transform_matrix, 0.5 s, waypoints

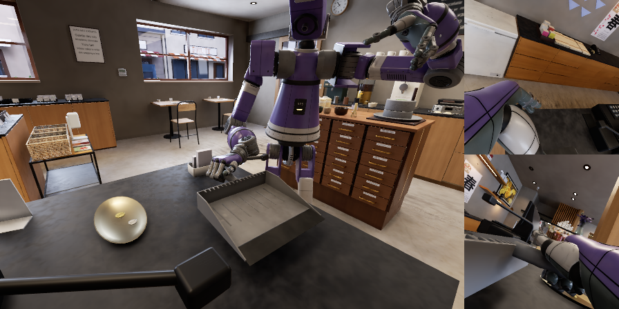R 503 -299 66, 62 -22 -75, 60 -48 64, 0, tips 65 96 79, 21 41 78, 5 40 71, -12 43 67. L 473 109 457, 38 -76 -53, -73 -60 34, 96, tips 15 12 123, 21 -106 124, 4 -106 125, -13 -107 122. Camera 1052 -191 388, -93 -11 -35, -13 99 1
right matrix: 0.507 0.598 0.621 0.503 0.846 -0.483 -0.225 -0.299 0.166 0.640 -0.750 0.066; gripper: 0.000; thumb: 0.065 0.096 0.079; index: 0.021 0.041 0.078; middle: 0.005 0.040 0.071; ring: -0.012 0.043 0.067
left matrix: 0.570 -0.729 0.379 0.473 -0.257 -0.596 -0.761 0.109 0.780 0.337 -0.527 0.457; gripper: 0.096; thumb: 0.015 0.012 0.123; index: 0.021 -0.106 0.124; middle: 0.004 -0.106 0.125; ring: -0.013 -0.107 0.122

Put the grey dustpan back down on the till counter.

right matrix: 0.301 0.687 0.661 0.493 0.937 -0.342 -0.072 -0.265 0.177 0.641 -0.747 0.017; thumb: 0.064 0.096 0.080; index: 0.021 0.041 0.074; middle: 0.005 0.042 0.066; ring: -0.012 0.044 0.065
left matrix: 0.570 -0.729 0.379 0.473 -0.257 -0.596 -0.761 0.109 0.780 0.336 -0.527 0.457
